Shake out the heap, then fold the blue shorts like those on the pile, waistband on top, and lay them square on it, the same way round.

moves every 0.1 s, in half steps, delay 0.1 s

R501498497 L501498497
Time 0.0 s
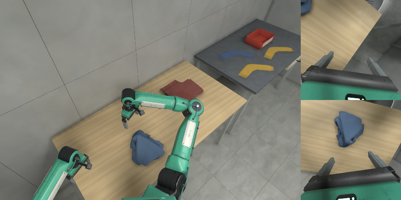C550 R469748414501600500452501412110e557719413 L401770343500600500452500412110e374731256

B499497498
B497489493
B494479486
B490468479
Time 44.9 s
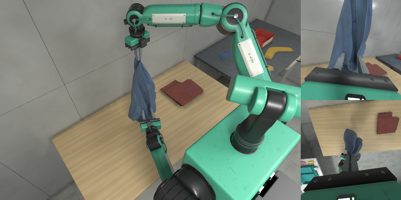C550 R484650438500600500571500570004e576593422 L491729419480500598598500520040e538759284

L501498497500500500490
L501498497500500500490
L501498497500500500490
hold
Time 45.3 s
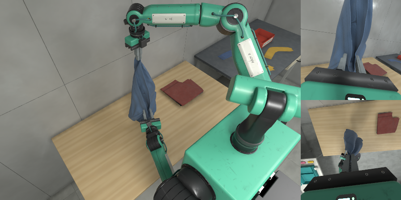C550 R484650438500600500571500570004e576593422 L491729419480500598598500520020e538759284

hold
L501498497502500499490
L502498499502500499490
L502498499500500500495
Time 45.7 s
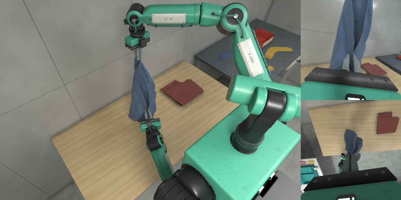C550 R484650438500600500571500570004e576593422 L491729419480500598598499520010e537759284

L501498497500500500495
hold
hold
hold
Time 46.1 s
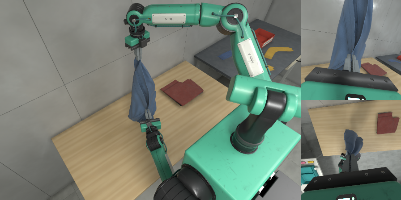C550 R484650438500600500571500570004e576593422 L491729419480500598598499520003e538759284

hold
hold
hold
hold
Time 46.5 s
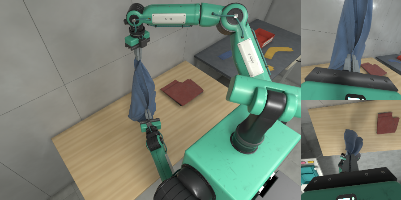C550 R484650438500600500571500570004e576593422 L491729419480500598598499520003e538759284

hold
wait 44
R502496499500498500500 L496498495497502503500e496500506
R503498501502494499500 L490500493494502505500
R503500503504492500500 L488500492492502506500
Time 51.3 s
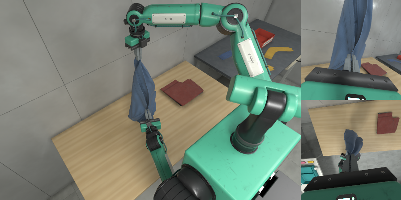C550 R484650438500600500571500571004e576593422 L491729419481500598598500519003e537759284

R505500502504490500500 L488500492492502506500e492502510
R505500502504490500500 L485498491492504506500e487502510
R504500505504490500500 L483498492490504507500e477504508
R504500505506488499500 L481498491488504508500
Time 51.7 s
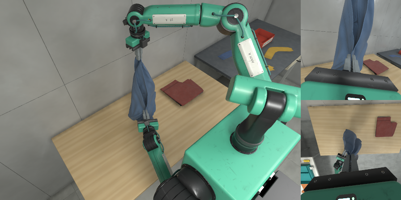C550 R485651439500600503566498575004e577593422 L488729418482506598598506517003e536759285

R504502505506486499500 L480498490488504508500
R505502506506486499500 L478498490487504510500
R505504506506486499500 L478498490487504510500
R505504506507484501500 L478496490485504511500
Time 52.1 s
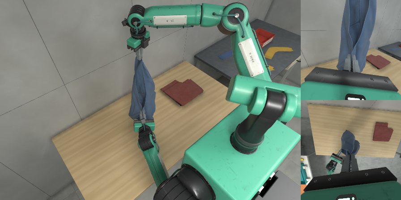C550 R485652441500600507558494581004e578593423 L483729416485514598598513513003e529760286

R506504508507482501500 L476496491484504509500
R508504507506482499500 L476494491484506509500
R506506508506484499500 L476494491485506511500
R506508508507482501500 L473494490484506512500
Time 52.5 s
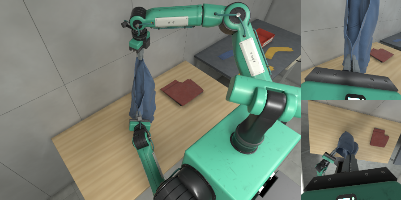C550 R486654443499599512547490588004e579593424 L478728415487524596597522508003e520760288

R507508510509482500500 L472494491484506512500
R507506510509482500500 L472492493484506512500
R509508509508480498500 L474492492482506513500e426490512
R510508511508480498500 L472490493482506513500e422486512
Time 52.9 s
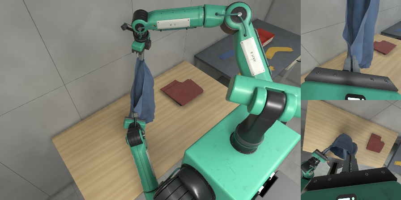C550 R487656446497598517535485592004e582594425 L472727414489534593595531500003e508760290

R507510510509480500500 L472490493482506513500e431484517
R507510510509480500500 L473490495482506513500e439482521
R510510511509480500500 L474488497482506513500
R508510512507480501500 L476486496482506513500
